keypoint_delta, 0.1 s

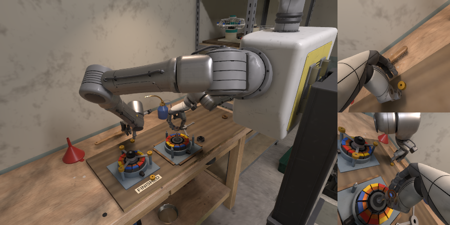R 18 558 881, 0 100 0, -95 0 33, 22, tips 15 31 134, 26 69 135, 7 70 135, -11 47 60. L -241 640 946, 0 100 0, 67 0 -74, 39, tips 14 -23 134, 25 -78 135, 7 -78 135, -11 -43 72. Base. Camera 709, -2 47 88, 100 4 0

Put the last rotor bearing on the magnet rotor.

R499503490487499503515500494t503535485i497481493m499483492r500500500 L500500500500500500500500500t500500500i500500500m500501500r500501500 B500500500
